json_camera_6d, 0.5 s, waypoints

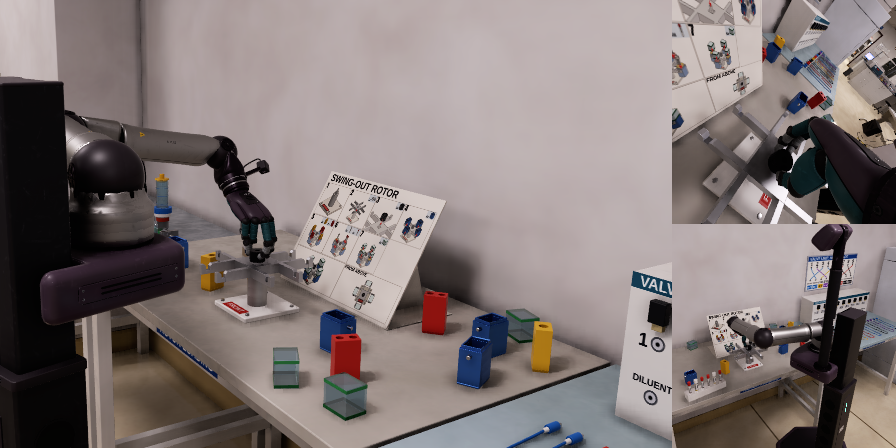R -171 61 1703, -2 97 23, 70 18 -69, 23, tips 7 28 123, 26 63 125, 6 67 125, -10 42 56, -22 42 51. Base. Camera 589, 3 -97 -23
{"arm": {"position": [-0.171, 0.061, 1.703], "rotation": [0.711, -0.149, 0.687, 0.703, 0.177, -0.689], "gripper": 0.023, "thumb": [0.007, 0.028, 0.123], "index": [0.026, 0.063, 0.125], "middle": [0.006, 0.067, 0.125], "ring": [-0.010, 0.042, 0.056], "little": [-0.022, 0.042, 0.051]}, "base": [0.000, 0.000, 0.000]}

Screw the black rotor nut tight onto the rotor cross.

{"arm": {"position": [-0.172, 0.060, 1.703], "rotation": [0.707, -0.140, 0.694, 0.707, 0.182, -0.684], "gripper": 0.026, "thumb": [0.008, 0.025, 0.123], "index": [0.026, 0.066, 0.125], "middle": [0.005, 0.070, 0.125], "ring": [-0.010, 0.043, 0.056], "little": [-0.022, 0.042, 0.051]}, "base": [0.000, 0.000, 0.001]}
